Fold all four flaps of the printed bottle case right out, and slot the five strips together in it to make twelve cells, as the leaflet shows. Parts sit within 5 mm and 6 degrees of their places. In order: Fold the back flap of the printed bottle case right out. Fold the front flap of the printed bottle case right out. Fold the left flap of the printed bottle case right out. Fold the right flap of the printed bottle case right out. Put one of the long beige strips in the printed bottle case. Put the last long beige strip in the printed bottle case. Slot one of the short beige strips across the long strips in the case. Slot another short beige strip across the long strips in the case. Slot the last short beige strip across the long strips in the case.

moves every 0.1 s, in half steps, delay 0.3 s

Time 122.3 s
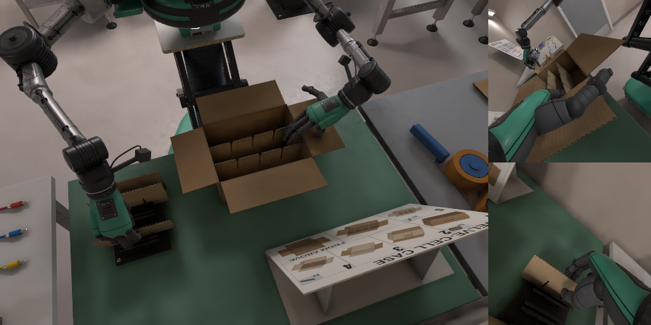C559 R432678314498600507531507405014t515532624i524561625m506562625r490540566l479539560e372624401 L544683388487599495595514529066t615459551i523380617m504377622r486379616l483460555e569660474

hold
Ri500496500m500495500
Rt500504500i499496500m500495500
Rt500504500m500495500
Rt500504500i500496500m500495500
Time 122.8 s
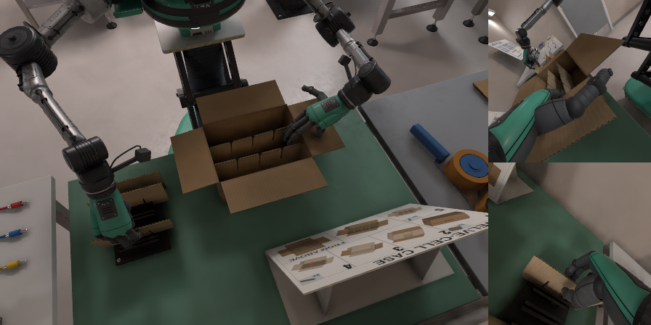C559 R432678314498600507531508405011t515534624i524560625m506560625r490540566l479539560e373624401 L544683388487599495595514529066t615459551i523380617m504377622r486379616l483460555e569660474

Rt500499500i500496501m500499500
Ri500496500
Rt500503499i500499500m500498499
Rt501509498i499499499m500495498r500500499l500500499
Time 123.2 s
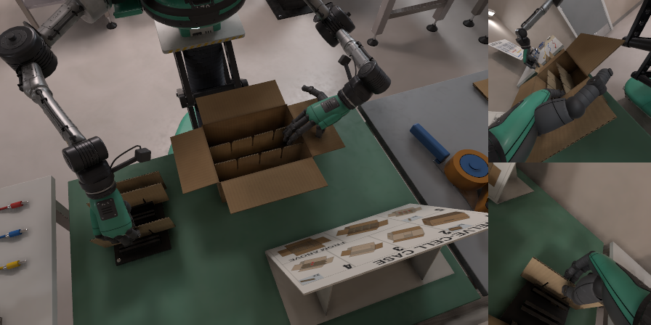C559 R432678314498600507531507405001t515539625i524555625m507554626r490540566l479539560e373624401 L544683388487599495595514529066t615459551i523380617m504377622r486379616l483460555e569660474

Rt501514496i499498498m499494497r500500497l500500497
Rt501514496i499496498m499493497l501500497
R500480498t501512496i499495498r500500497
R501450494r500500497l501501497
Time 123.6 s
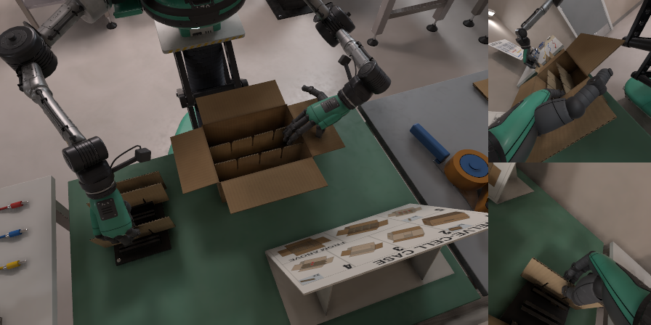C559 R432678314498600507531508405000t515538625i524554626m507553626r490540566l479539560e373624401 L544683388487599495595514529066t615459551i523380617m504377622r486379616l483460555e569660474

R501422494
R500408498r500500497
R502400502r500500497l500500498e500464498
R503396507e503460497
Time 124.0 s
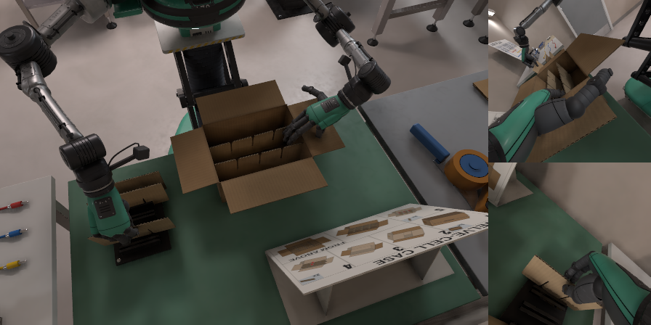C559 R432673314498600507531507405000t515540624i524554625m506553626r491540562l479539556e373622401 L544683388487599495595514529066t615459551i523380617m504377622r486379616l483460555e569660474

R515412518500494500500
R536442532498482498500r499501498l500501498
R557470547498472498500
R569488558498466498500
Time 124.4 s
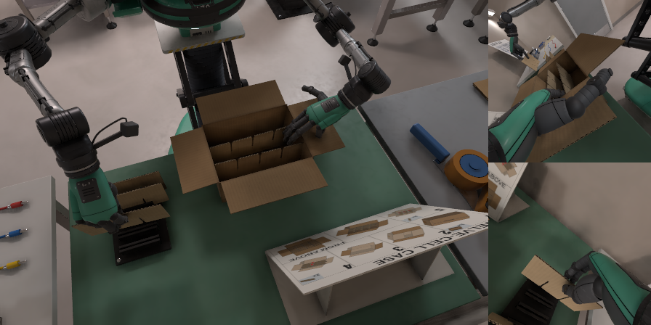C559 R433653314498600507531507405000t515540624i524554625m506553626r491540559l479540553e373615400 L544683388487599495595514529066t615459551i523380617m504377622r486379616l483460555e569660474

R577498562499464496500
R578502564497464495500m499492496r500502499l500501499
R578502564497464495500e507502495
R578502564499464496500e511500494
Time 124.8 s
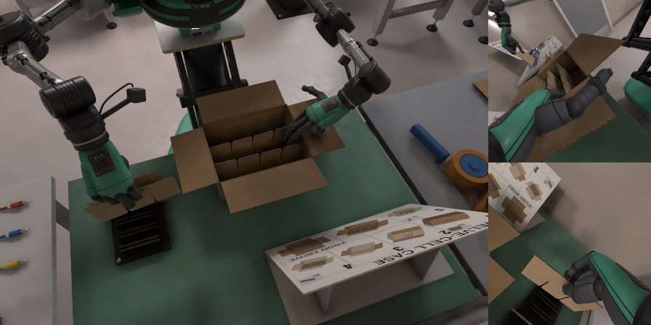C559 R443644324498600505548505412000t515540624i524554625m506553626r490541557l479541551e373614400 L544683388487599495595514529066t615459551i523380617m504377622r486379616l483460555e569660474

R576500564499464496500e516502491
R578500564499464494500e519506490
R578502564499462494500
R577500562497462495500
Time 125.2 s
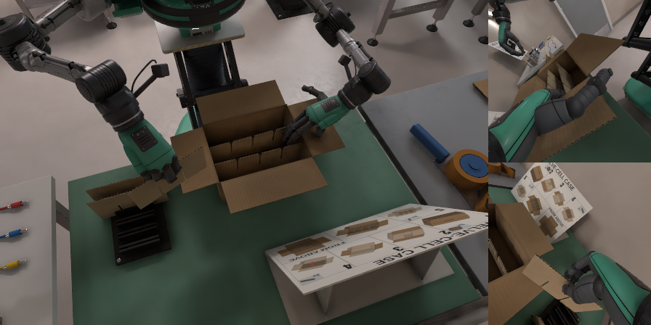C559 R460645337500600503569502428000t515540624i524554625m506553626r490543556l478542551e374615399 L544683388487599495595513529066t615459551i523380617m504377622r486379616l483460555e569660474

R577500562497464495500
R578502564499464496500
R578500564499464496500
R577500562497464495500e549502484
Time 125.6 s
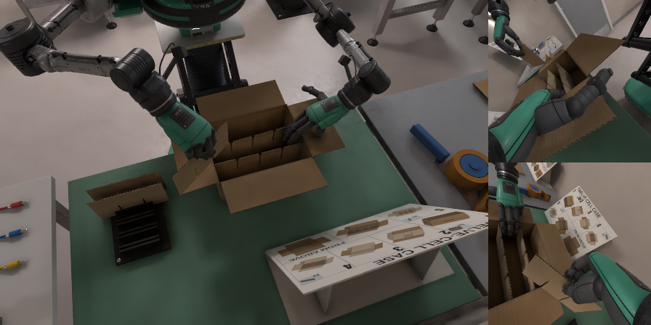C559 R477645350503600501586498449000t515540624i524554625m506553626r490543556l478542551e379616397 L544683388487599495595514529066t615459551i523380617m504377622r486379616l483460555e569660474

R577500562497464495500e548502486
R576500564497464495500e554504487
R561502550499472496500
R529500525
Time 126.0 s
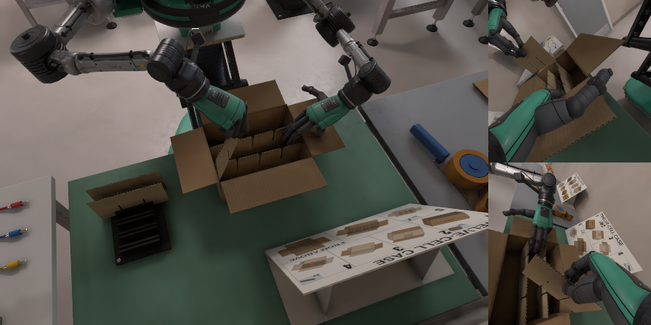C559 R491645362505600500596496471000t515540624i524554625m506553626r490543556l478542551e389618393 L544683388487599495595513529066t615459551i523380617m504377622r486379616l483460555e569660474

Rt500511496
hold
hold
hold
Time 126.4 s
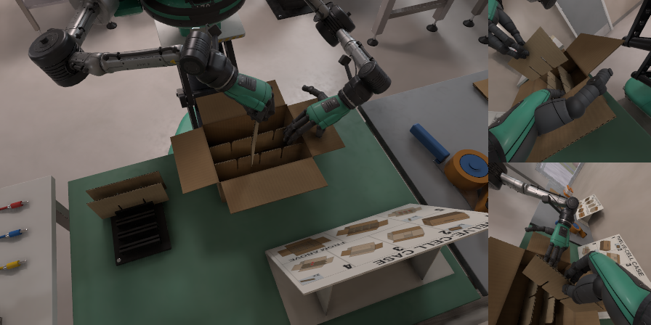C559 R506646374507600500600493493000t515540624i524554625m506553626r490543556l478542551e398619391 L545683388487599495595514529066t615459551i523380617m504377622r486379616l483460555e569659474

R502508502496490499500
R501516506494482501500
R501524504496486501500
R500528502500490500500
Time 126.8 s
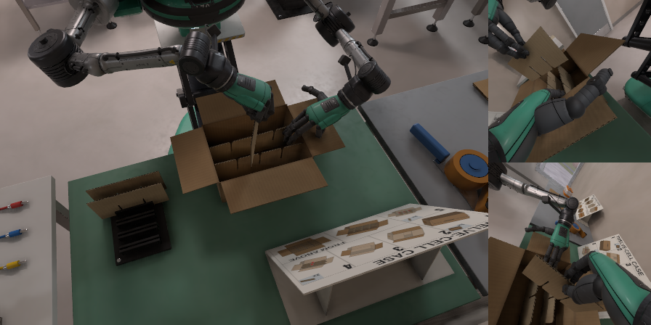C559 R505646374508600500599492493000t515540624i524554625m506552626r490543556l478542551e397619391 L544683388487599495595513529066t615459551i523380617m504377622r486379616l483460555e569659474

R500520502500482500500
R500508500500472500500
R500502500500466500500
R498502500500466500500
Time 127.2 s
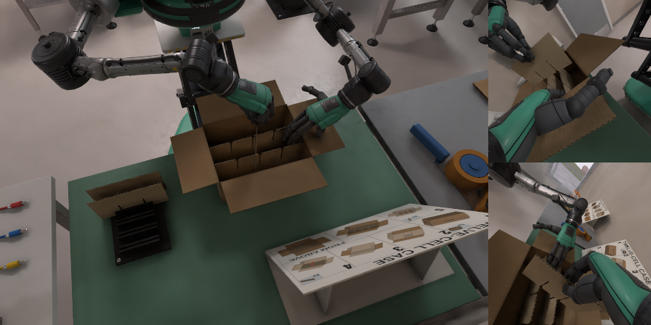C559 R506650374507600498600493503000t515540624i524554625m506552626r490543556l478542551e398622391 L544683388487599495595514529066t615459551i523380617m504377622r486379616l483460555e569659474

R498500500500470500500
R500500498500476500500
R500500500500486500500
hold
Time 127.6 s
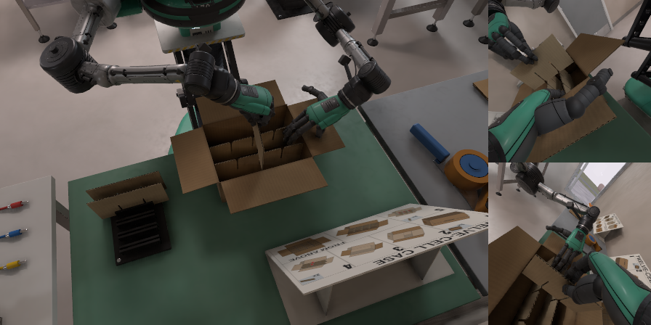C559 R506652374508600499597492523000t515540624i524554625m506552626r490543556l478542551e401624391 L544683388487599495595514529066t615459551i523380617m504377622r486379616l483460555e569659474

R500500500
R500500500
hold
hold
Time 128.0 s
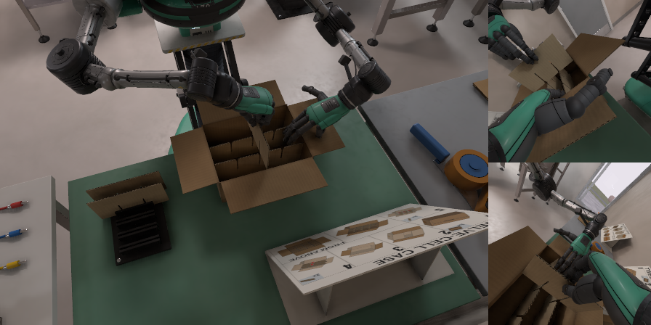C559 R506652374508600500593492537000t515540624i524554625m506552626r490543556l478542551e404625391 L544683388487599495595514529066t615459551i523380617m504377622r486379616l483460555e569659474

R500508500
R500514502
R500516502
R500514500t499512496i499496499
R500512500
R500510500
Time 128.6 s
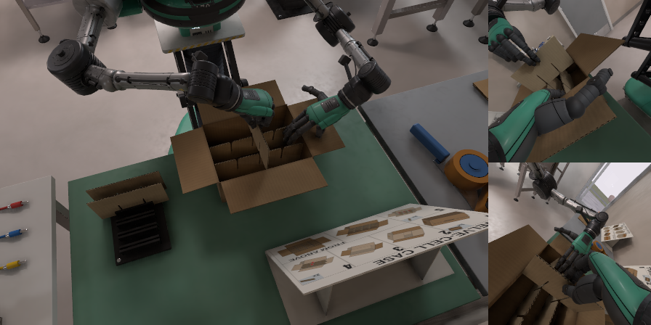C559 R506654374508600500593493537000t515540624i524554625m506552626r490543556l478542551e404626391 L544683388487599495595514529066t615459551i523380617m504377622r486379616l483460555e569659474

R500508502e496496499
R500508500
R500508500
R500510500500498500500
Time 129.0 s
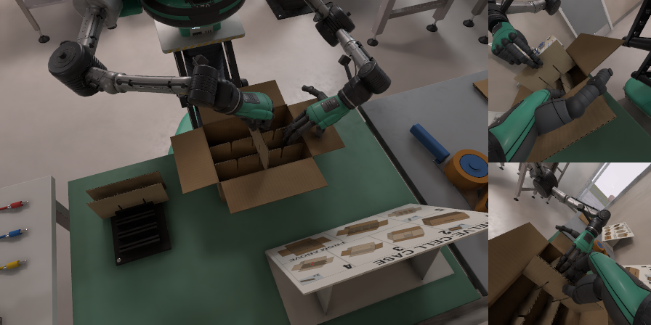C559 R506656374508600500593493537000t514540624i523554626m506553626r490543556l478542551e404627391 L544683388487599495595514529066t615459551i523380617m504377622r486379616l483460555e569659474

R498510500
R500512500
R500518502
R500522502
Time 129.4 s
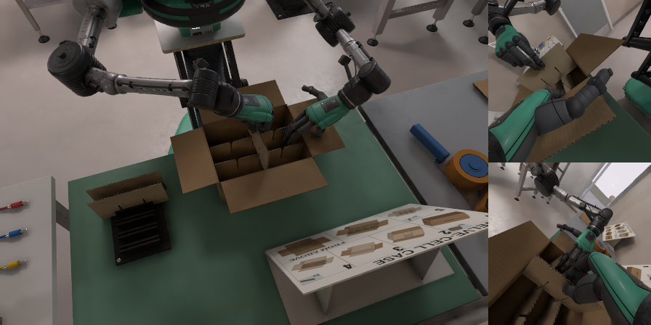C559 R506659374508600500592493537000t514540624i523554626m506553626r490543556l478542551e403627391 L544683388487599495595514529066t615459551i523380617m504377622r486379616l483460555e569660474

R498524500
R500524500
R500522500
R500516500
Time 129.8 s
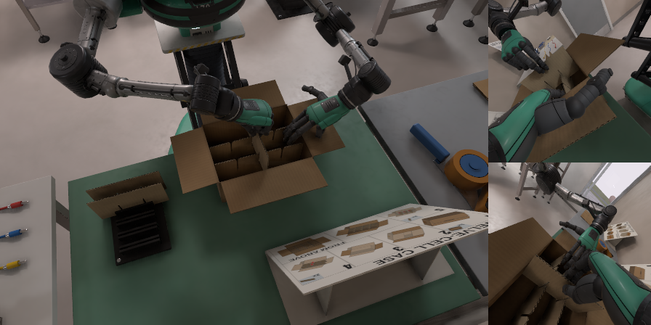C559 R506663374508600501592493537000t514540624i523554626m506553626r490543556l478542551e403629392 L544683388487599495595514529066t615459551i523380617m504377622r486379616l483460555e569660474

R500508500
hold
hold
R500504502
